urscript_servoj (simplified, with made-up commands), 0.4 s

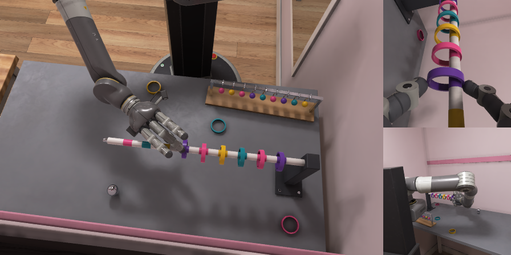R joints 91 84 54 107 31 41 -143, 614 -176 990, 78 61 -14, 25 -9 97, 50, tips 0 -40 176, 30 106 170, 0 33 178, -30 105 170. Torso joints 856. Base. Camera 881 -191 1784, -37 7 -92, 20 98 0
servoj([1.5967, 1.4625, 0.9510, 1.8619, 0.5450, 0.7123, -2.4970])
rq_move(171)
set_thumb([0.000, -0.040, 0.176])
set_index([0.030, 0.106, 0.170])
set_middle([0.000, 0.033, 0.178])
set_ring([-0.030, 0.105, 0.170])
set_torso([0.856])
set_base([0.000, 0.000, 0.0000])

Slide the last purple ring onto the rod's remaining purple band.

servoj([1.5959, 1.4612, 0.9502, 1.8619, 0.5453, 0.7113, -2.4960])
rq_move(159)
set_thumb([0.000, -0.045, 0.176])
set_middle([0.000, 0.037, 0.178])
set_base([0.000, 0.000, 0.0002])
